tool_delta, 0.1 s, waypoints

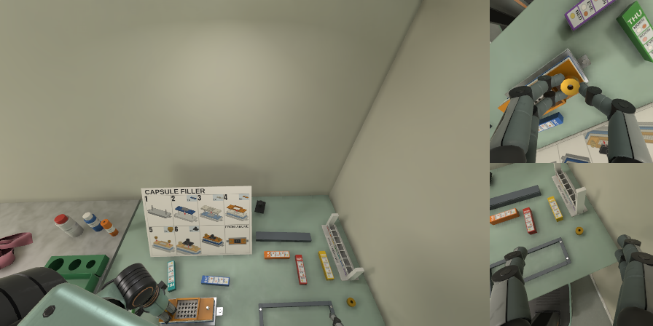R 313 661 71, 22 73 65, 95 0 -32, 126, tips 0 -75 146, 12 74 147, -12 74 147. L -255 746 136, 0 100 0, -82 0 57, 15, tips 0 17 144, 12 -17 147, -12 -12 145. Base. Camera 823, 0 67 74, 100 0 0

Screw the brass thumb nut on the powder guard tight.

R499500499i500500500m500500500 L502499499500501607486t500485494i500518493m500511495 B500500500
